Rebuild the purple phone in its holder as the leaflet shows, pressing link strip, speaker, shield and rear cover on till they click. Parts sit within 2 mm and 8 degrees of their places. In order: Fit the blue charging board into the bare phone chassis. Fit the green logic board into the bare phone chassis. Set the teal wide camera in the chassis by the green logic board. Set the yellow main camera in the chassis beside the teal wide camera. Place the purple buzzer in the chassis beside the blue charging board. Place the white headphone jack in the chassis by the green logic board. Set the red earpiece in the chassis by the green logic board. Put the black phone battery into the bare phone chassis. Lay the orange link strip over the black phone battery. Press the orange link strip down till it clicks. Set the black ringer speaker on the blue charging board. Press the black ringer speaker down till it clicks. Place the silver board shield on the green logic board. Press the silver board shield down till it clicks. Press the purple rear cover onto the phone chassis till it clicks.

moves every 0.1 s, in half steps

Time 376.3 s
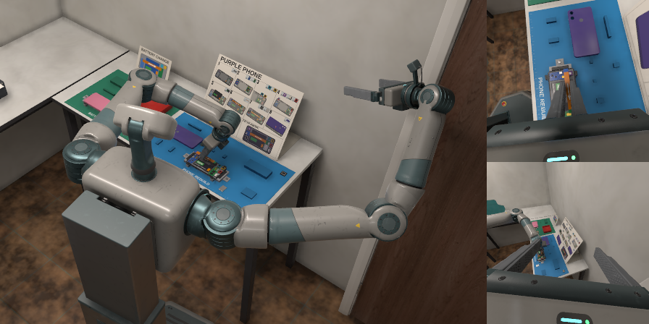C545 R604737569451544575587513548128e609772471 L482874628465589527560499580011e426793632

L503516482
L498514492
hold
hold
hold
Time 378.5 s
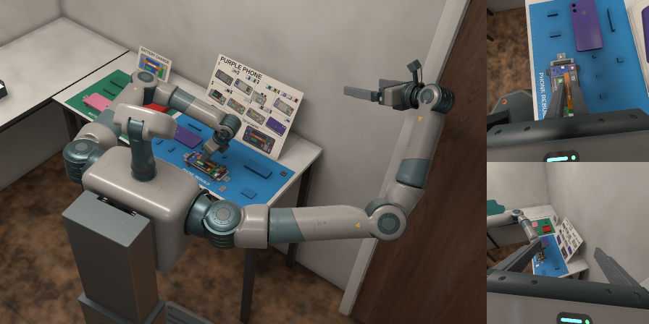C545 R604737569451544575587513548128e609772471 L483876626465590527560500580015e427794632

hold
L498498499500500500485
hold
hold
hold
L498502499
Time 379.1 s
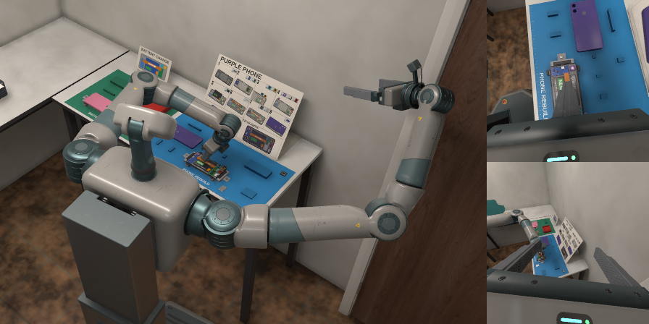C545 R604737569451544575587513548128e609772471 L483876626465590527560500580000e427794632

L498508499
L498514499
L498518499
L498518499
L496522499
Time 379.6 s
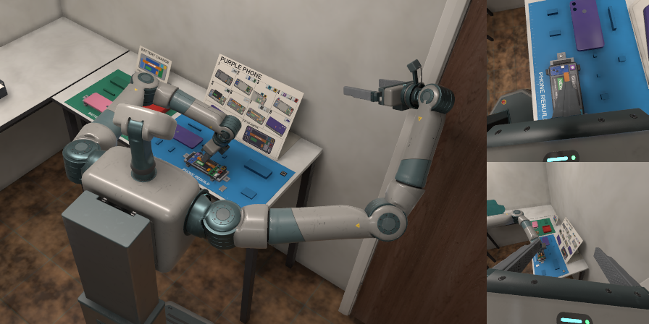C545 R604737569451544575587513548128e609772471 L483878626465590527560500580000e427795632

L496526499
L496528499
L496518499
L496502499
L496494499
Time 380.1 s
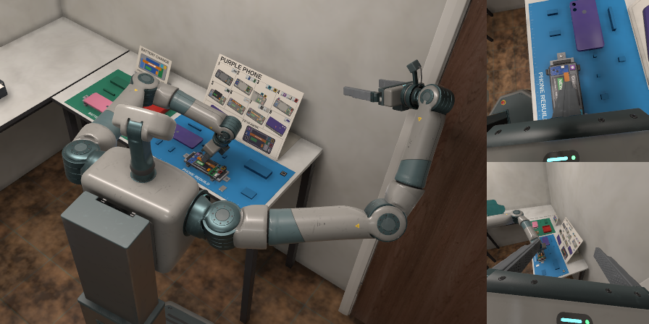C545 R604737569451544575587513548128e609772471 L483878626465590527560499580000e428796632

hold
hold
L498494499
hold
hold
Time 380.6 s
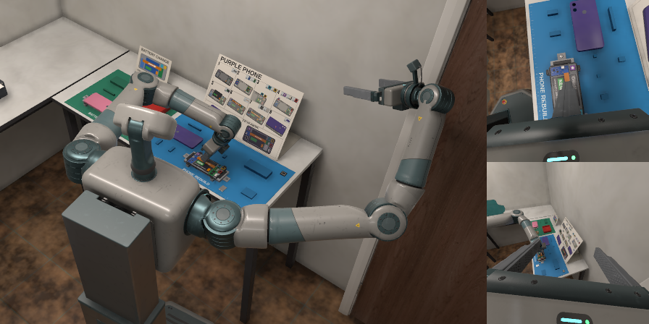C545 R604737569452544575587513548128e609772471 L483877626465590527560500580000e427795632

hold
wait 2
L498500499
hold
hold
L502494499500504500500
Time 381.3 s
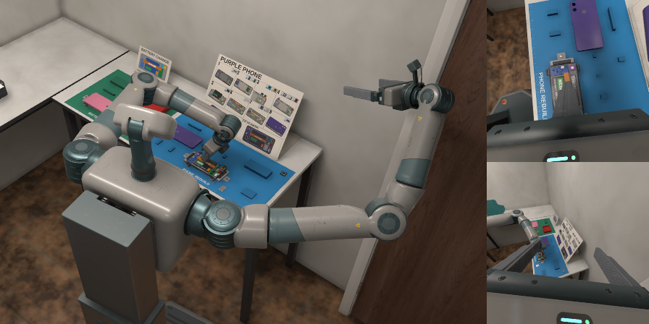C545 R604737569451544575587513548128e609772471 L483877626465590526560500580000e427795632

L512488499500512500500
L541480497500530500500
L576478495500548500531
L608482492502564499500
L626486490502570499500e586480467
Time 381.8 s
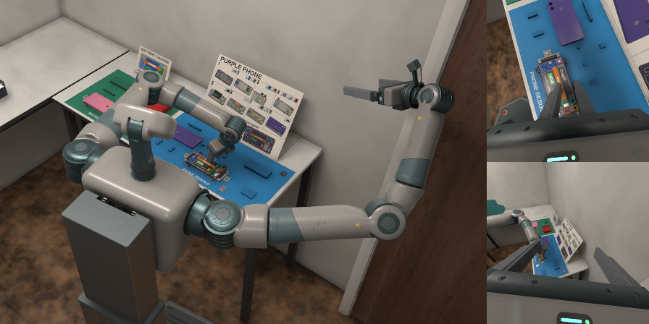C545 R604737569452544575587513548128e609772471 L494874626472590534578500563031e435792630

L636492490502572499500e586480465
L641494490502574499500
L640500488500574500500
L642496488501574498500
L642496486501574498500
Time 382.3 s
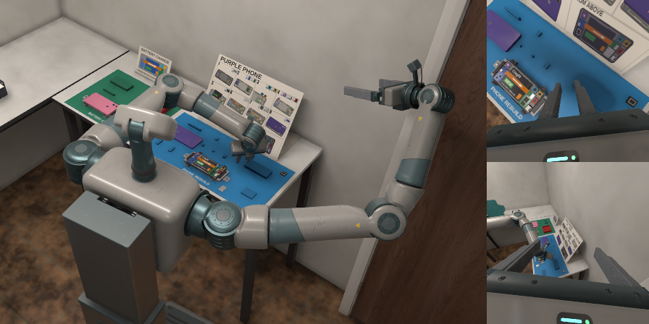C545 R604737569451544575587513548128e609772471 L524873623493590544599501515031e451789622

L642498486501574498500
L642496486501574498500e557502460
L639498485499572498500e555504459
L625502487501568498500
L607510488501560498500
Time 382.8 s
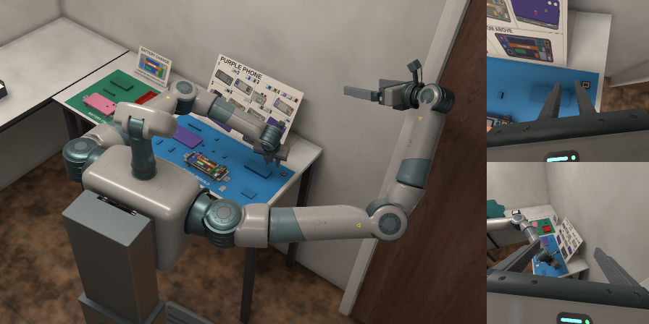C545 R604737569452544575587513548128e609771470 L554873620516590542593501462031e464789613

L572522491501542496500
L543528496499526496500
L518530499
L506526498499506498500
L499516498
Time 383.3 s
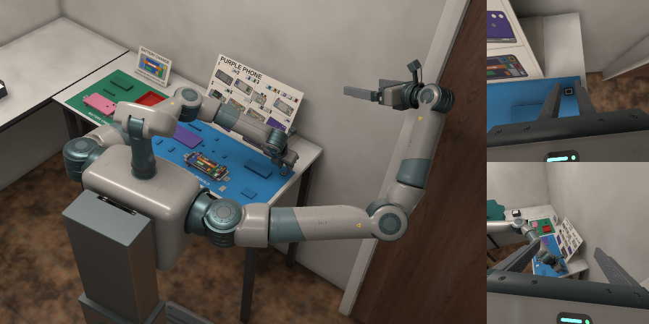C545 R604737569451544575587513548128e609771470 L564879619525589537583500444031e467794610

hold
hold
hold
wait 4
L495496497
hold
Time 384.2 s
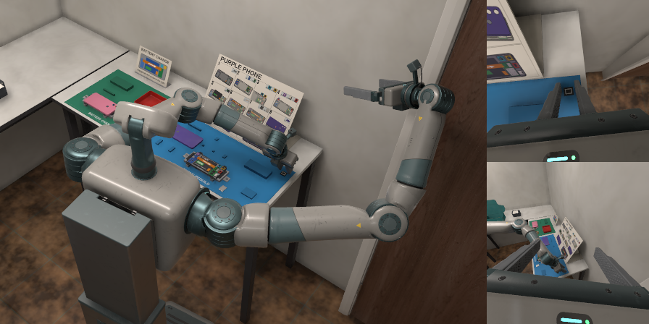C545 R604737569451544575587513548128e609771470 L564880619525589537583500444031e467795610

hold
L498498499
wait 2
L498502499
L498506501
L496510501
